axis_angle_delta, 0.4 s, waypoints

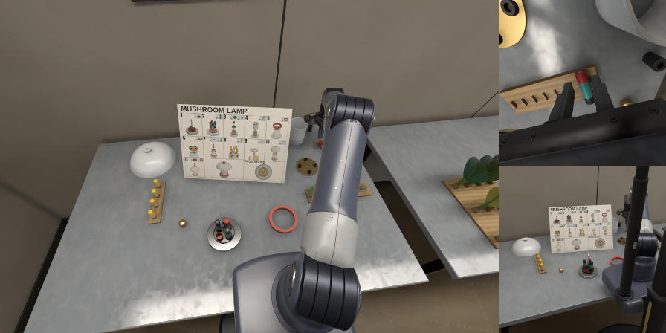R 660 -270 49, 2 -11 -99, 97 24 -1, 29. Base. Head -7 53. Camera 16 144 750, 60 -7 -80, -12 -99 0

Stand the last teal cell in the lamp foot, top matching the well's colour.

position: 0.0 0.0 -2.5; rotation: -0.03 -0.16 0.99 0.6
base: 0.0 0.0 0.0
head: -0.6 -0.7
